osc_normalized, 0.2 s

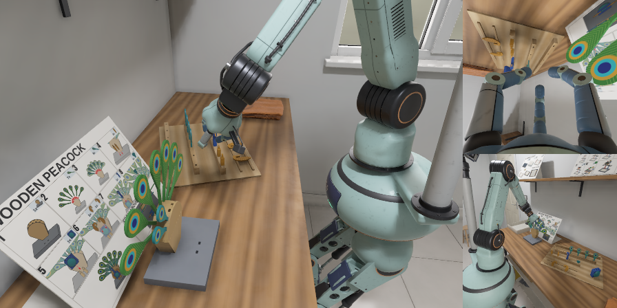R 436 82 234, 39 -49 -78, 92 22 32, 32, tips 0 -24 146, 21 12 147, -21 12 147. Base. Camera 310 747 595, 9 -85 -52, -99 -11 2

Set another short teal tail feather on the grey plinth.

[0.000, 0.000, 0.000, 0.000, 0.000, 0.000, 0.55, 0.000, 0.000, 0.000, 0.000, 0.000, 0.000, 0.000, 0.000, 0.000, -0.004, -0.142, 0.000]
